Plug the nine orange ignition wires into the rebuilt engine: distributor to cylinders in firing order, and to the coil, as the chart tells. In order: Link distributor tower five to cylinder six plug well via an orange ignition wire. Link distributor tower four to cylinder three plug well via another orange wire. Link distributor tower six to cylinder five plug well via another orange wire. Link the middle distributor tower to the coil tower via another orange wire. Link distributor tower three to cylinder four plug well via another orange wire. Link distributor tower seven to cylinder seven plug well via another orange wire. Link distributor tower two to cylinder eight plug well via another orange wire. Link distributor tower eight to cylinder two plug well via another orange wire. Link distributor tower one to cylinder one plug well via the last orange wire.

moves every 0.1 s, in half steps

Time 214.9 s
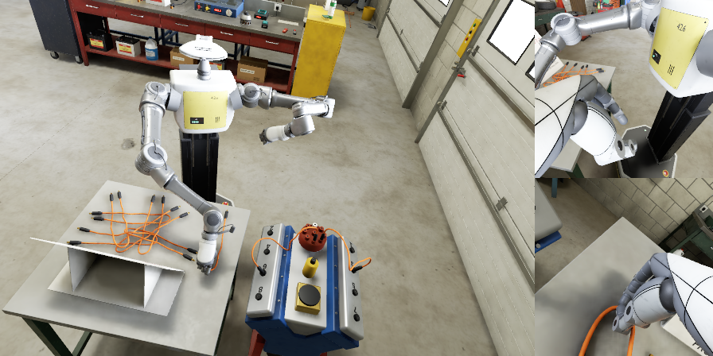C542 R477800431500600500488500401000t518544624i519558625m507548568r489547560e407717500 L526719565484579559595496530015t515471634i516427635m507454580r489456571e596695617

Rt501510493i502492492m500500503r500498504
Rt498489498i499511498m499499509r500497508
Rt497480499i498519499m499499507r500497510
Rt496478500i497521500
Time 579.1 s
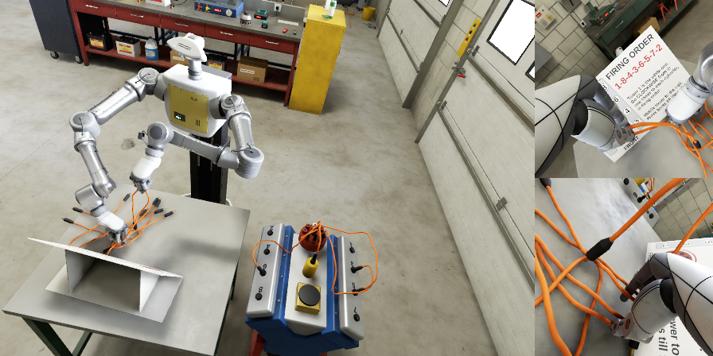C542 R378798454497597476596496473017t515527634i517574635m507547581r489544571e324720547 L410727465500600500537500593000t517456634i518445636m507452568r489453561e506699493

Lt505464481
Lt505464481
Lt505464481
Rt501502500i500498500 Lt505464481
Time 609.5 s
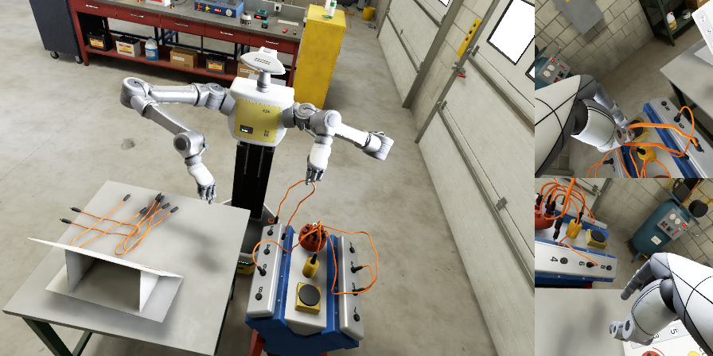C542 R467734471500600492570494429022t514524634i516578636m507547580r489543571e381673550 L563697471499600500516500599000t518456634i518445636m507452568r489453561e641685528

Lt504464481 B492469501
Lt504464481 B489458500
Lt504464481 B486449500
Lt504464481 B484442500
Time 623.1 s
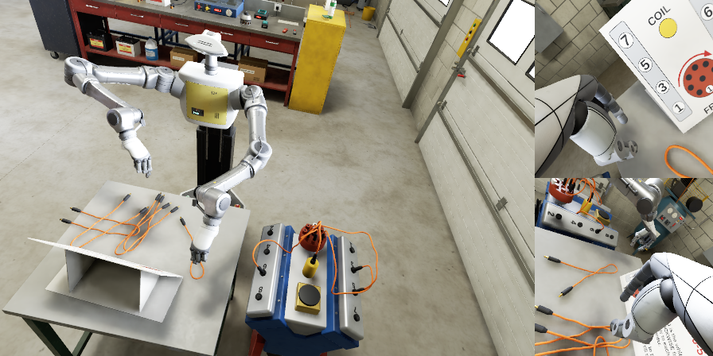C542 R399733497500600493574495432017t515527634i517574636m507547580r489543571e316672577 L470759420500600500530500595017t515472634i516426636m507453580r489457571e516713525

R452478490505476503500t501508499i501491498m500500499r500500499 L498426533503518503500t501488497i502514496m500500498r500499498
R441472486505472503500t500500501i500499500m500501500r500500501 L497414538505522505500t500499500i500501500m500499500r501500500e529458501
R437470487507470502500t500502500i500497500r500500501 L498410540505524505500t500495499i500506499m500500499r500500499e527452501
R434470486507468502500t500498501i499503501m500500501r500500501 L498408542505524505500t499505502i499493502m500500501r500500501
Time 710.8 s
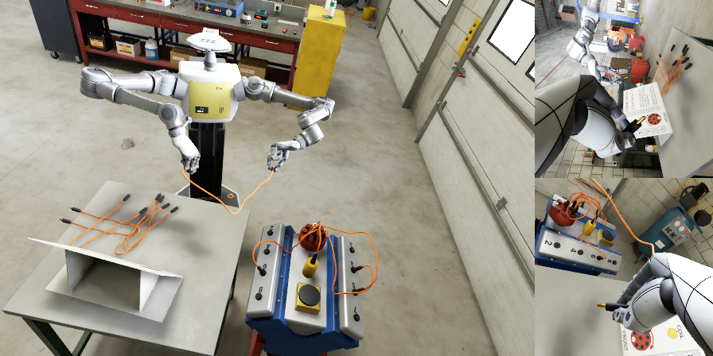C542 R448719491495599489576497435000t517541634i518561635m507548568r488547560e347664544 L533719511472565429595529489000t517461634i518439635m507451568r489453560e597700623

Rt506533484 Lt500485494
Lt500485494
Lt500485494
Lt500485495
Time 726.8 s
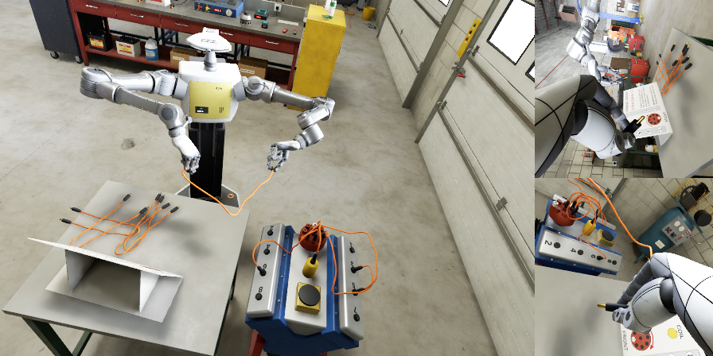C542 R448719491495599489576497435000t517541634i517561635m507548568r488547560e347664544 L533719511472565429595529489000t517462634i518439635m507451568r489453560e597700623

hold
hold
hold
hold
hold
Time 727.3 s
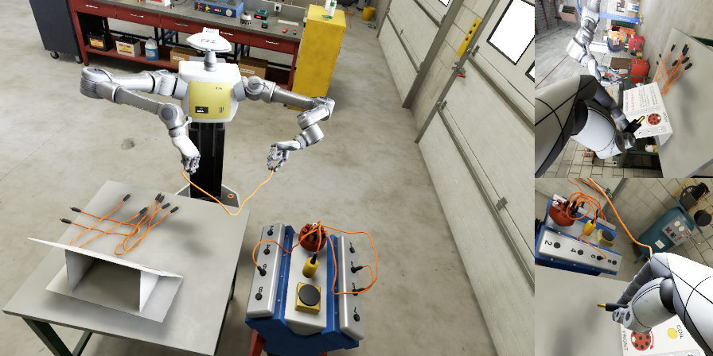C542 R448719491495599489576497435000t517541634i517561635m507548568r488547560e347664544 L533719511472565429595529489000t517462634i518439635m507451568r489453560e597700623

hold
hold
hold
hold
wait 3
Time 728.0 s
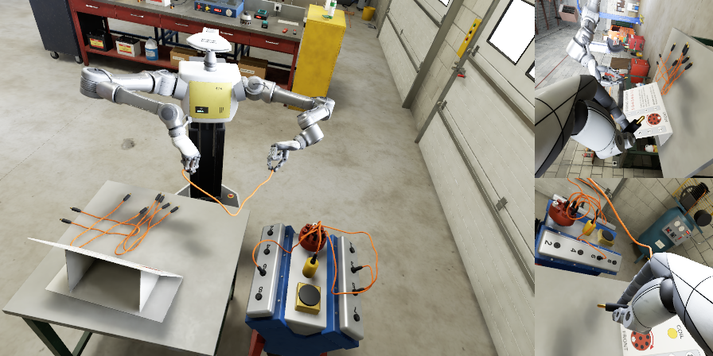C542 R448719491495599489576497435000t517541634i517561635m507548568r488547560e347664544 L533719511472565429595529489000t517462634i518439635m507451568r489453560e597700623

hold
hold
hold
hold
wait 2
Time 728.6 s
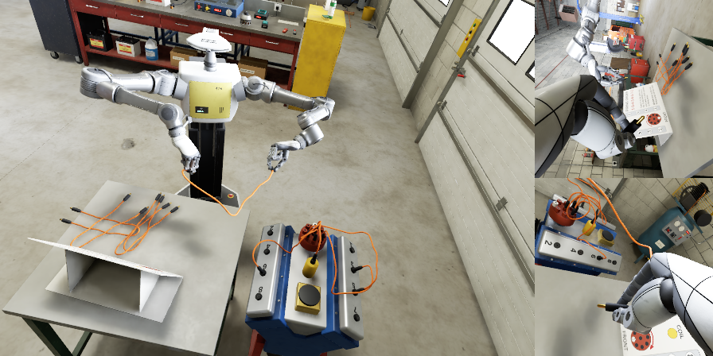C542 R448719491495599489576497435000t517541634i517561635m507548568r488547560e347664544 L533719511472565429595529489000t517462634i518439635m507451568r489453560e597700623

hold
hold
hold
hold
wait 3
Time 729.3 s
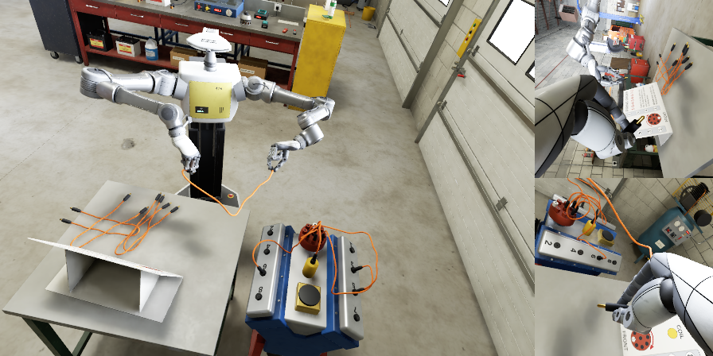C542 R448719491495599489576497435000t517540634i517561635m507548568r488547560e347664544 L533719511472565429595529489000t517462634i518439635m507451568r489453560e597700623

hold
hold
hold
hold
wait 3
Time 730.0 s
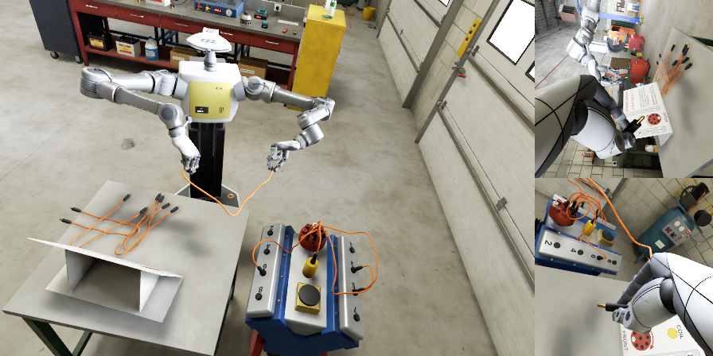C542 R448719491495599489576497435000t517540634i517561635m507548568r488547560e347664544 L533719511472565429595529489000t517462634i518439635m507451568r489453560e597700623

hold
hold
hold
hold
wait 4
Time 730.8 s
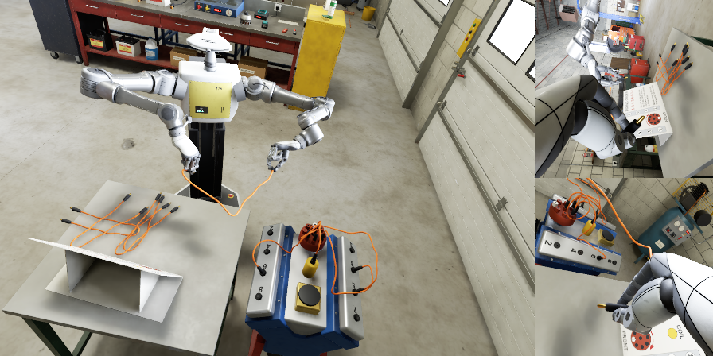C542 R448719491495599489576497435000t517540634i518561635m507548568r488547560e347664544 L533719511472565429595529489000t517462634i518439635m507451568r489453560e597700623

hold
hold
hold
hold
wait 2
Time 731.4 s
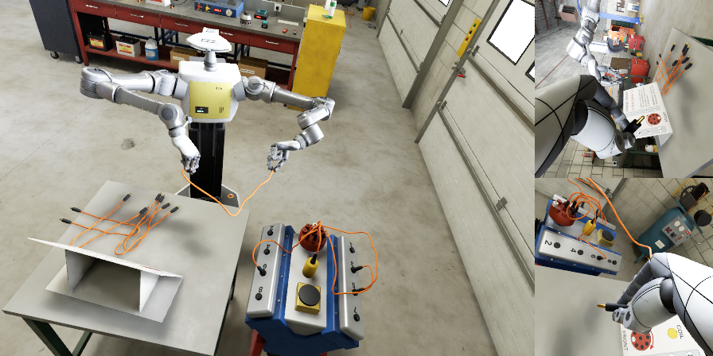C542 R448719491495599489576497435000t517540634i518561635m507548568r488547560e347664544 L533719511472565429595529489000t517462634i518439635m507451568r489453560e597700623

hold
hold
hold
hold
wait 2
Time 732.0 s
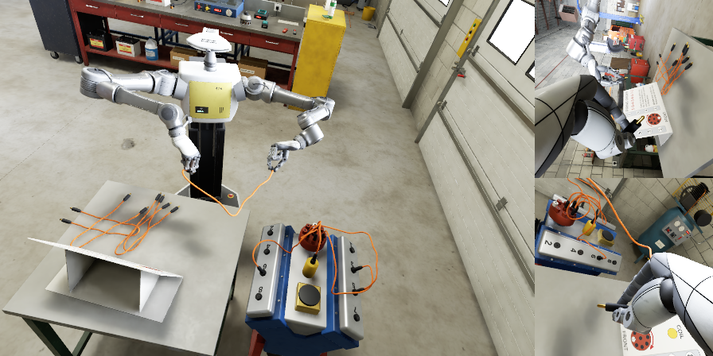C542 R448719491495599489576497435000t517540634i518561635m507548568r488547560e347664544 L533719511472565429595529489000t517462634i518439635m507451568r489453560e597700623

hold
hold
hold
hold
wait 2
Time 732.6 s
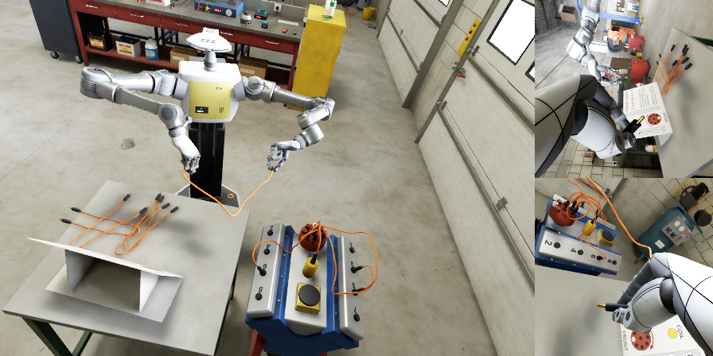C542 R448719491495599489576497435000t517540634i518561635m507548568r488547560e347664544 L533719511472565429595529489000t517462634i518439635m507451568r489453560e597700623

hold
hold
hold
hold
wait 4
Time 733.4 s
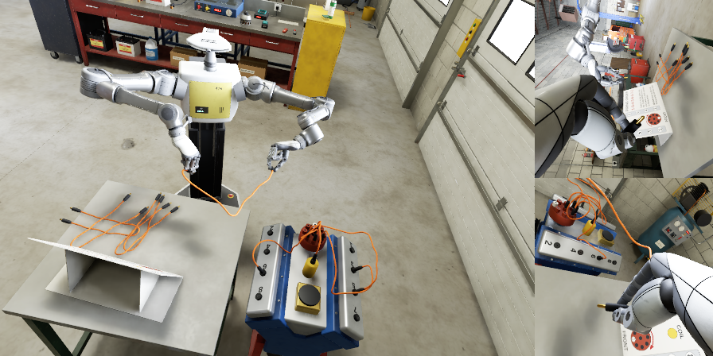C542 R448719491495599489576497435000t517540634i518561635m507548568r488547560e347664544 L533719511472565429595529489000t517462634i518439635m507451568r489453560e597700623

hold
hold
hold
hold
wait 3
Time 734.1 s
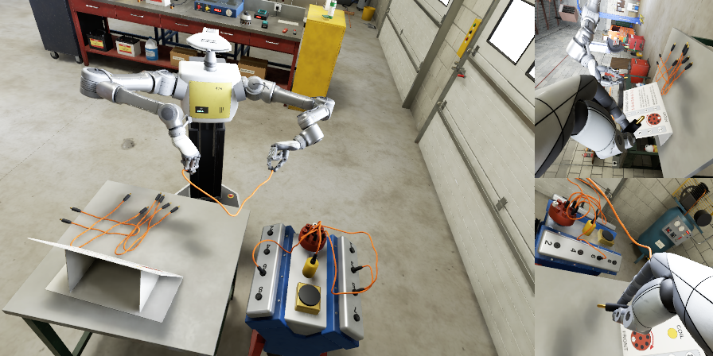C542 R448719491495599489576497435000t517540634i518561635m507548568r488547560e347664544 L533719511472565429595529489000t517462634i518439635m507451568r489453560e597700623

hold
hold
hold
hold
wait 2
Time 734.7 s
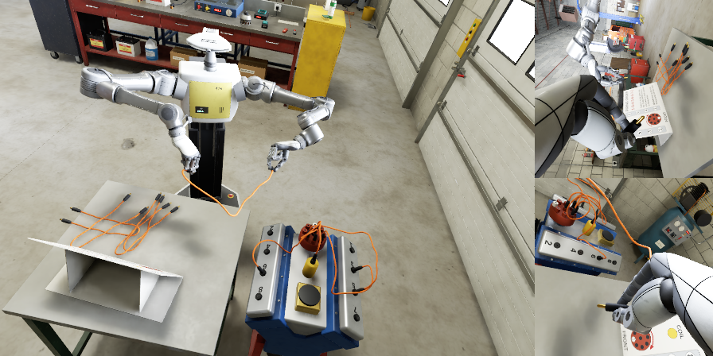C542 R448719491495599489576497435000t517540634i518561635m507548568r488547560e347664544 L533719511472565429595529489000t517462634i518439635m507451568r489453560e597700623

hold
hold
hold
hold
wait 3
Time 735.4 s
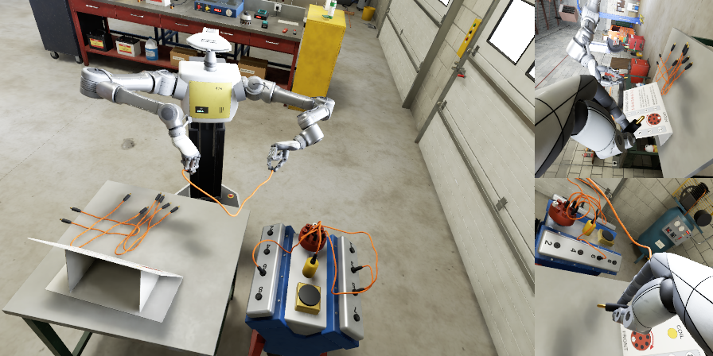C542 R448719491495599489576497435000t517540634i518561635m507548568r488547560e347664544 L533719511472565429595529489000t517462634i518439635m507451568r489453560e597700623

hold
hold
Lt504486495i502515494
Lt504486495
Lt504485495
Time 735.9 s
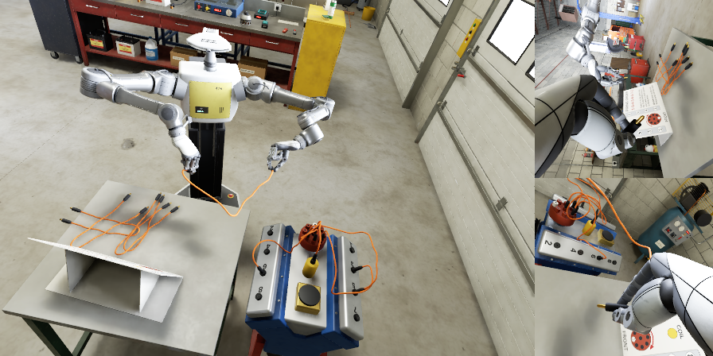C542 R448719491495599489576497435000t517540634i518561635m507548568r488547560e347664544 L533719511472565429595529489000t517462634i517439635m507451568r489453560e597700623

Lt504485495
Lt504485495
Lt504485495
Lt504485495
Lt504485495
Lt504485495
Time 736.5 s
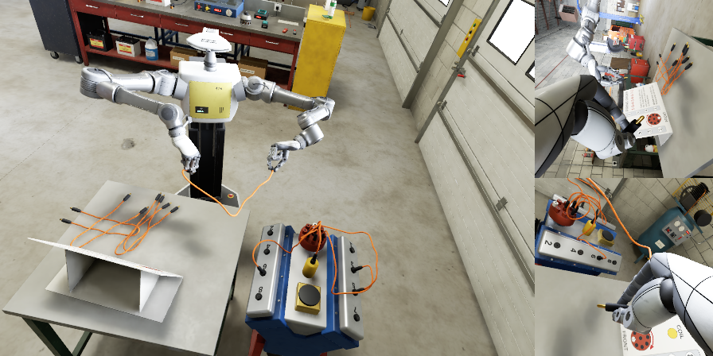C542 R448719491495599489576497435000t517540634i518561635m507548568r488547560e347664544 L533719511472565429595529489000t517462634i517439635m507451568r489453560e597700623

Lt504485495
Lt504485495
Lt504485495
Lt504485495
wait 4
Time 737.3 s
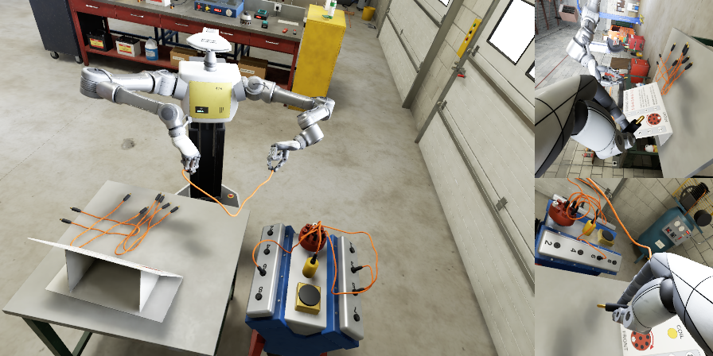C542 R448719491495599489576497435000t517540634i518561635m507548568r488547560e347664544 L533719511472565429595529489000t517462634i517439635m507451568r489453560e597700623

hold
hold
hold
hold
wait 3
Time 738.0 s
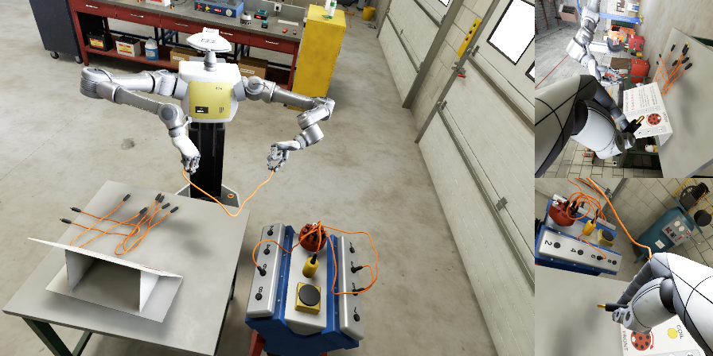C542 R448719491495599489576497435000t517540634i518561635m507548568r488547560e347664544 L533719511472565429595529489000t517462634i517439635m507451568r489453560e597700623

hold
hold
hold
hold
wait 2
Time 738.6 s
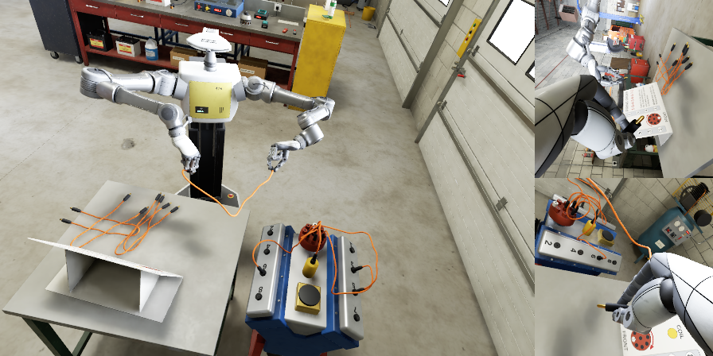C542 R448719491495599489576497435000t517540634i518561635m507548568r488547560e347664544 L533719511472565429595529489000t517462634i517439635m507451568r489453560e597700623

hold
hold
hold
hold
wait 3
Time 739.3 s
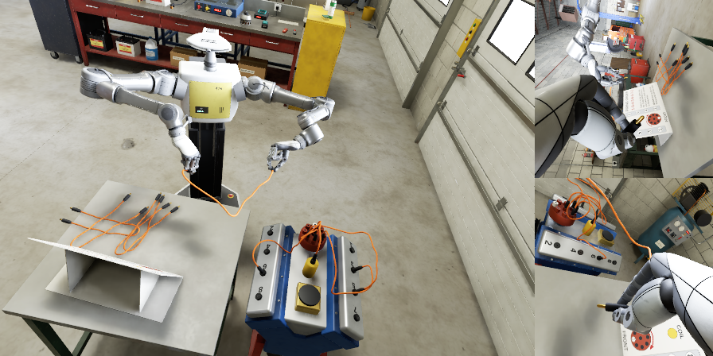C542 R448719491495599489576497435000t517540634i518561635m507548568r488547560e347664544 L533719511472565429595529489000t517462634i517439635m507451568r489453560e597700623

hold
hold
hold
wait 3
R500496500499500498500 L492502502
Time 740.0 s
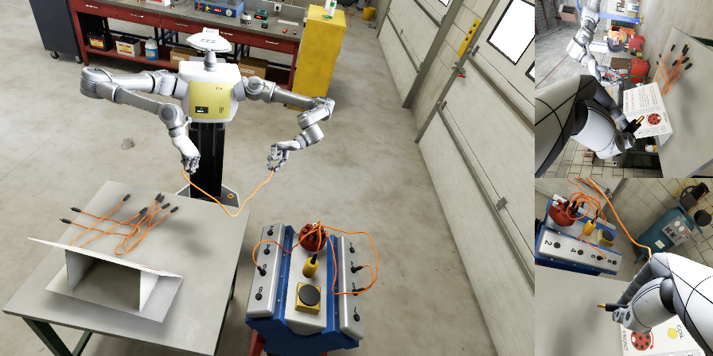C542 R448719491495599489576497435000t517540634i518561635m507548568r488547560e347664544 L533719511472565429595529489000t517462634i517439635m507451568r489453560e597700623

R502492499500500494500 L484508500502500499500
R503488497501498487500 L472518497506498498500
R504484493502496483500 L463528491508498500500
R507478488504494476500 L448540489512496499500
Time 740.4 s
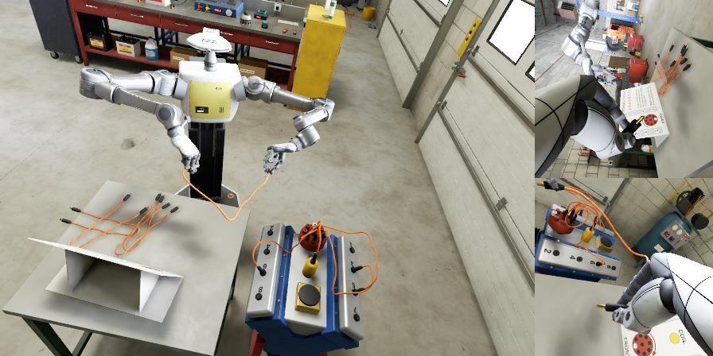C542 R449717490502600490576492436000t517540634i518561635m507548568r488547560e346666545 L529723509473568432595529491000t517462634i517439635m507451568r489453560e596701620

R511472487505492472500 L439548487514496498500e485502456
R512470484506492467500 L435550488514496496500t504483495i503516494
R514470484506492467500 L432552487514496496500t504480493i503519492
R514470484505494466500 L432552487515496496500t504476491i504523489
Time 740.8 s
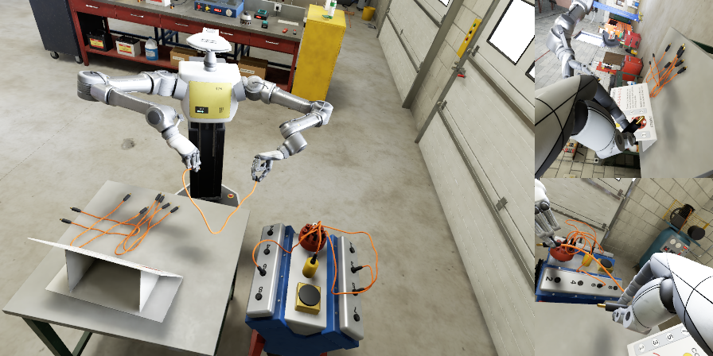C542 R453711487523597496577479439000t517540634i518561635m507548568r488547560e343669545 L516734506476575439596528497000t517461634i517439635m507451568r489453560e593702611

R514470484505496466500 L434554486515496496500t505473489i505526487
R514470484505496466500 L432554487513494495500t505470487i506529485
R516470483505496466500 L432554487513494495500t506467484i505532482e464506441
R515472486505496466500 L432552487513494495500t506468484e459506438
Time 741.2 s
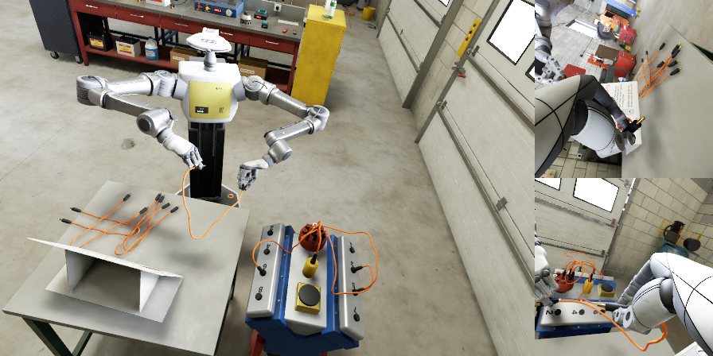C542 R458705483546589501572464441000t517540634i517561635m507548568r488547560e341674544 L502746503480582447597525503000t517460634i518440635m507451568r489453560e587703599

R514472484505498466500 L434554486513494493500t506468485i506531483e455512437
R516472483505500466500 L434556486513494493500t506468485e450516436
R519470485505500466500 L434552484513494493500e447522439
R517474487504500466500 L434554486512494491500e443526440
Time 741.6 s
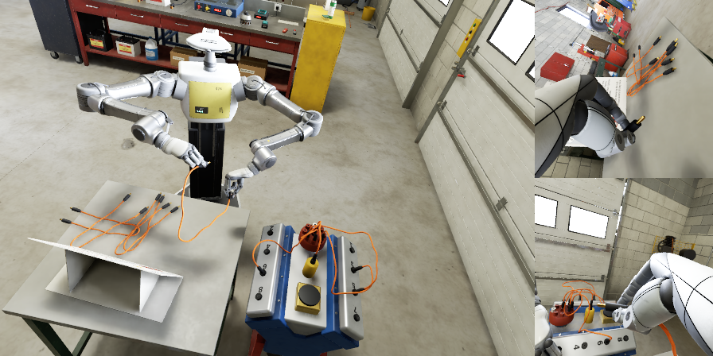C542 R462698479566575506562450439000t517540634i517561635m507548568r488547560e341681543 L489758499486588455598520509000t517460634i518440635m507451568r489453560e578706587

R517472487504502466500 L432554487512494491500
R517474487505502466500 L432554487510494489500
R519472487505502466500 L432554487508492490500
R521474486504504468500 L432556487507492488500
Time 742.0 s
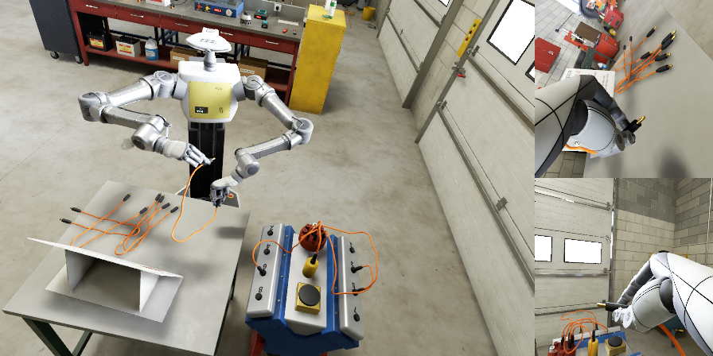C542 R466692476582556508548439436000t517540634i517561635m507548568r488547560e343690540 L475770495494592462598512514000t517460634i518440635m507451568r489453560e566712576

R522474488504506468500 L434556486505492488500
R520472489504506466500 L439552487503492489500
R520476489504506468500 L444550490501492489500
R518480491503506472500 L455546493499494490500
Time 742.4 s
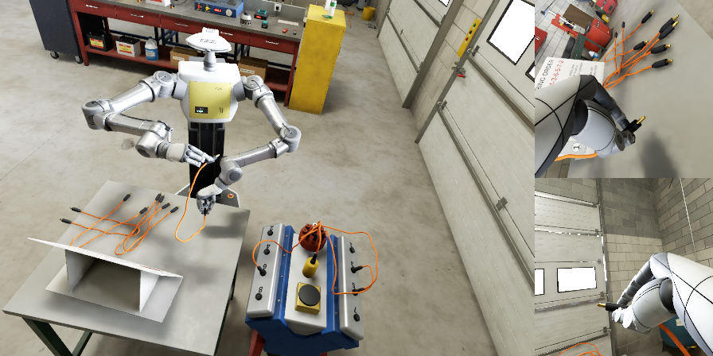C542 R470686472593536506530433433000t517540634i517561635m507548568r488547560e347697538 L463782492503594466598504520000t517460634i518440635m507451568r489453560e552719568

R517482495503504479500 L468544496498496492500
R513486501502504485500 L481538499
R511490503502502491500 L492534502499498498500t505471487i505529485
R507492504499502496500 L499532502t505475489i505525487r500500499
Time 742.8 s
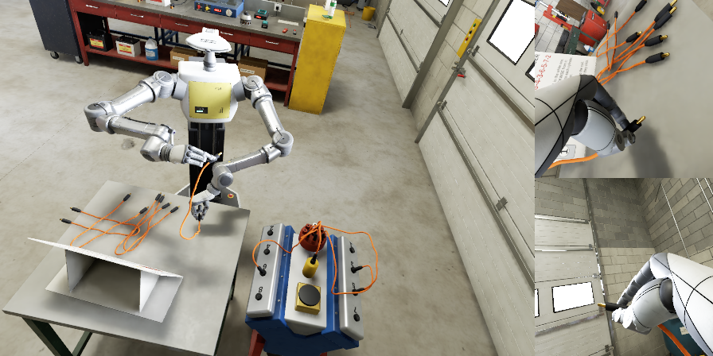C542 R473683470597524504520431430000t517540634i517561635m507548568r488547560e349698537 L458790491508594466598500522000t517460634i518440635m507451568r489453560e545725567

L501532504t504483493i503518492m500500499
L501530504t504487496i502514495
L501528504t504486496
L502524501t504486495
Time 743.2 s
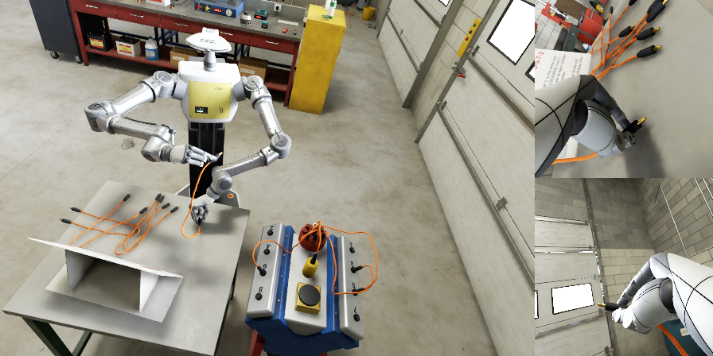C542 R473683470597524504520431430000t517540634i517561635m507548568r488547560e349698537 L458797491508594466598500522000t517462634i518439635m507451567r489453560e544730567

L501520504
L501512504
L501506502
Lt504485495i502514494m500500501
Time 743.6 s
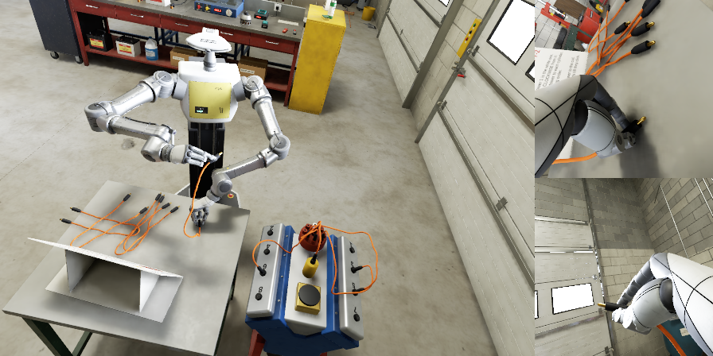C542 R473683470597524504520431431000t517540634i517561635m507548568r488547560e349698537 L458801491508594466598500522000t517462634i518439635m507451567r489453560e543732568

Lt504483494i502516493r500500501
Lt505479493i504519492
Lt504485495i502513495
L501500504t504485495
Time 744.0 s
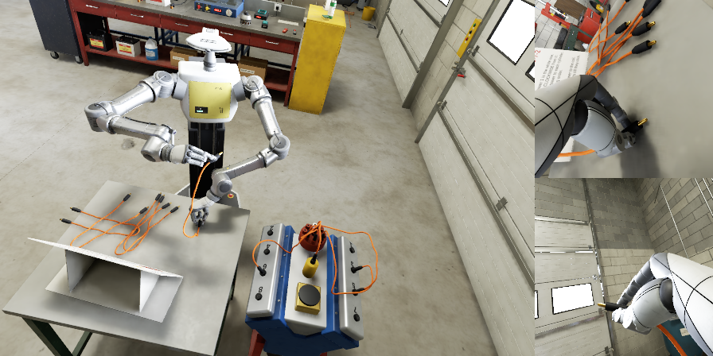C542 R473683470597524504520431431000t517540634i517561635m507548568r488547560e349698537 L458800491508594466598500522000t517461634i521439635m507451568r489453560e543732568

Lt505482493i500518492
R504498507 Lt504483494i502516493r500500499
Lt505482493i503517493
R504496507 Lt505478492i504520491
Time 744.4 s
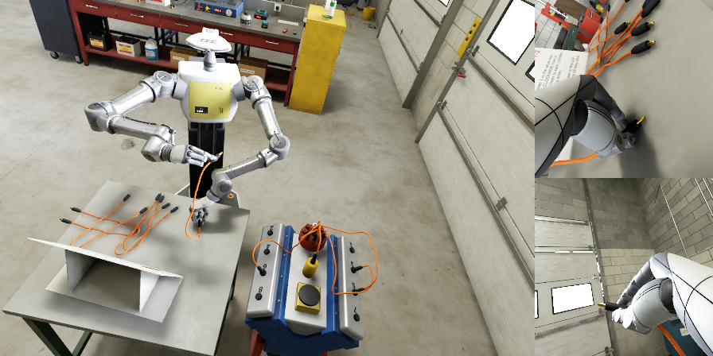C542 R473684470597524504520431431000t517540634i517561635m507548568r488547560e349697537 L458801491508594466598500522000t517461634i517439635m507451568r489453560e543732568

Lt506475490i505524489
Lt506472488i504527487r500500501
Lt506469485i503530483
Lt506471487i505527486
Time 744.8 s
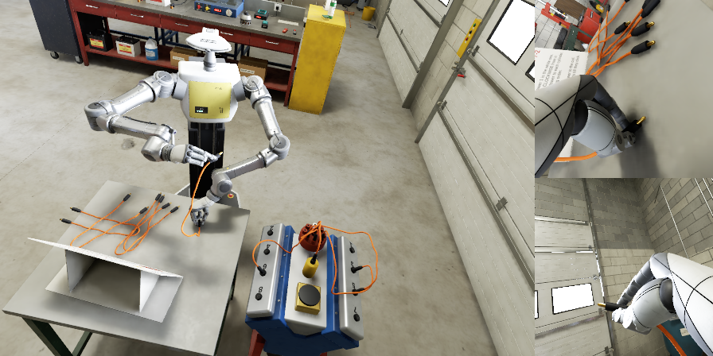C542 R473683471597524504520431431000t517540634i517561635m507548568r488547560e349697537 L458801491508594466598500522000t517461634i518440634m507451568r489453560e543732568

Lt503486495i502513495r500500499
Lt500501500i500499500r500500499
hold
Lt500501500i500499500
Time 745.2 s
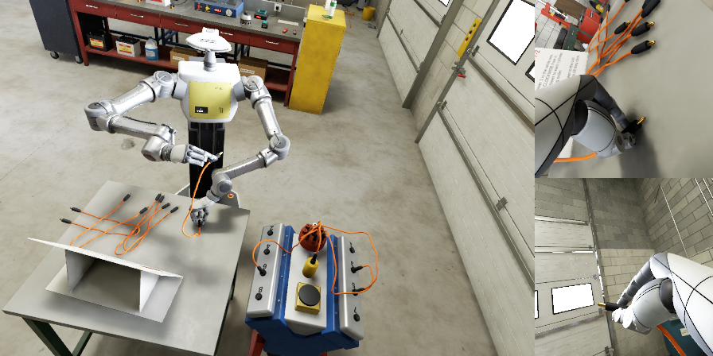C542 R473683471597524504520431431000t517540634i517561635m507548568r488547560e349697537 L458801491508594466598500522003t516463634i518438635m507451568r489453560e543732568

hold
Lt500500499i500499500
Lt499504499i499494500m500500501r500501501
Lt499507499i499489500m500502504r500502505
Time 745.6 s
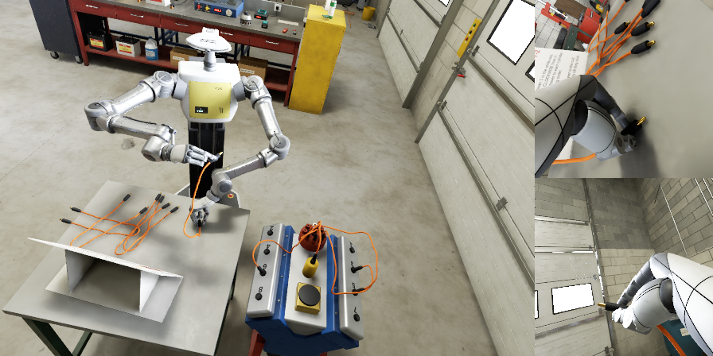C542 R473683471597524504520431431000t517540634i517561635m507548568r488547560e349697537 L458801491508594466598500522006t516466634i517437634m507451568r489453560e543732568

Lt499508500i499487501m500503506
Lt499505501i499488501m500500506r500501506
Lt500501501i499491501m500500504r500501506
Lr500501506
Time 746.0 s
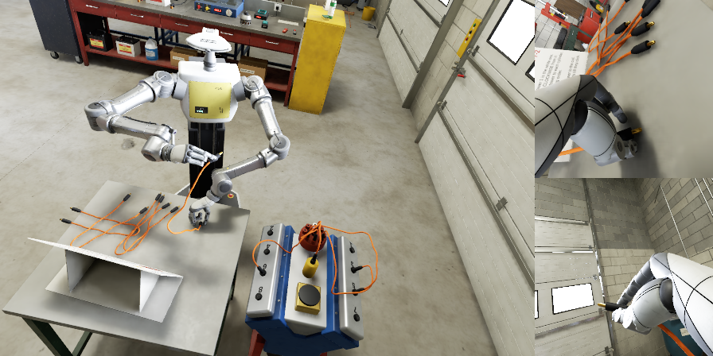C542 R473683471597524504520431431000t517540634i517561635m507548568r488547560e349697537 L458801491508594466598500522018t515473634i516424635m507453575r489455567e543732568

Lm500500502r500501504
Li499499501m500500502r500501502
L501496504i499500501m500500502
L502490506i500501501m500500502
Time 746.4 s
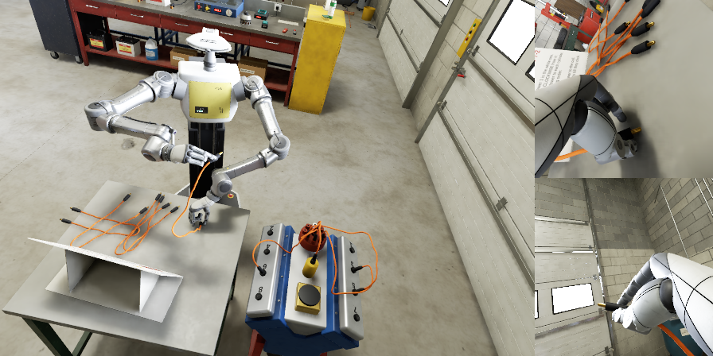C542 R473683471597524504520431431000t517540634i517561635m507548568r488547560e349697537 L458801491508594466598500522018t515472634i515422636m507453577r489457571e543732568

L502480508i500503500m500500502
L503468510i501505499m500500502
L503454505507500502500m500500502e505458486
L507444494515498502500i500503500m500499502
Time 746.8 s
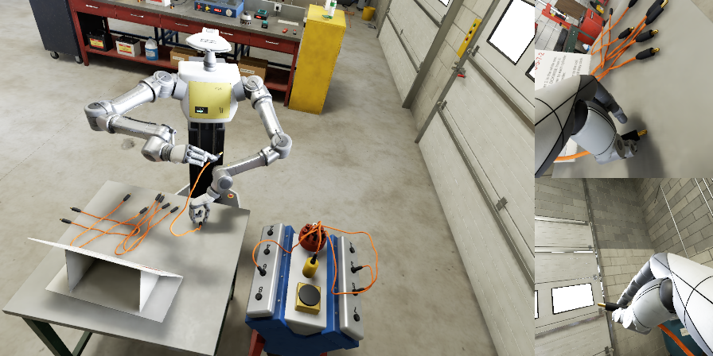C542 R473683471597524504520431431000t517540634i517561635m507548568r488547560e349697537 L458795492507594468598500522016t515472634i516426635m507454579r489457571e545728567

R503492505 L507434478524498504500i500502500
R503486503 L507430465532498504500
R503476503 L508426461536498503500
R503464505 L506426461536498505500
